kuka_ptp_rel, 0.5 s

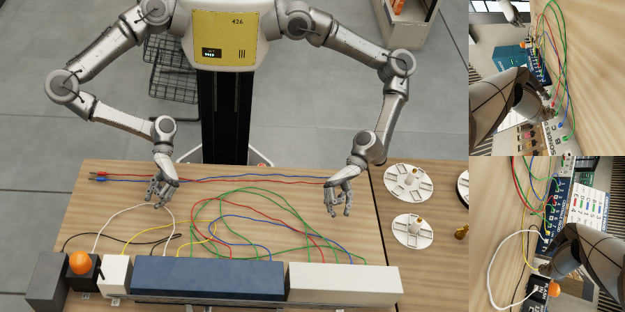R joints 57 56 -97 123 -13 -76 43, 608 -201 95, 63 -53 -56, 64 76 0, 11, tips 15 31 134, 17 71 135, 7 47 80, -11 43 71. L joints 12 73 -36 98 -53 12 49, 622 384 94, 82 12 -56, -14 99 0, 11, tips 15 -31 134, 17 -70 136, 7 -47 80, -11 -43 71. Torso joints 752. Base. Camera 1385 49 1246, -65 0 -76, -3 100 3

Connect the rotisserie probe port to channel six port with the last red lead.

R: PTP_REL {A1 -5.28, A2 3.12, A3 0.98, A4 6.55, A5 0.27, A6 -14.88, A7 4.36}
R: GRIP(11.6)
L: PTP_REL {A1 15.13, A2 13.00, A3 -34.81, A4 19.36, A5 13.45, A6 -42.25, A7 3.48}
L: GRIP(11.1)
